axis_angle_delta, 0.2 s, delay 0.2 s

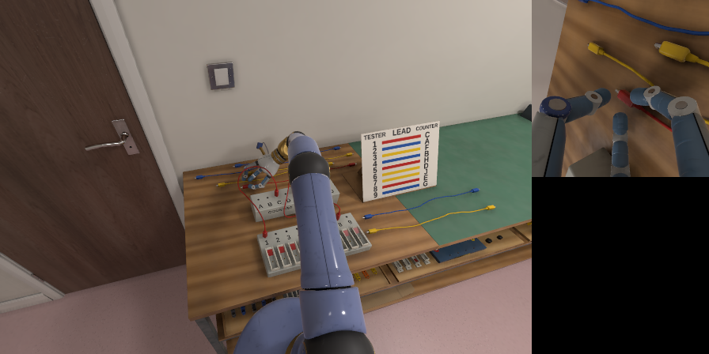R 690 18 837, 11 71 -70, -11 -69 -71, 26, tips 0 -21 147, 18 11 146, -18 10 147. Base. Head -15 44. Camera 20 130 1508, 70 -19 -69, -26 -97 0

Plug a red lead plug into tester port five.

position: 0.0 0.7 -1.7; rotation: -0.55 -0.72 -0.43 0.1; gripper: 2.6; index: 0.0 0.1 0.0; middle: 0.0 0.0 0.0
base: 0.0 0.0 0.0
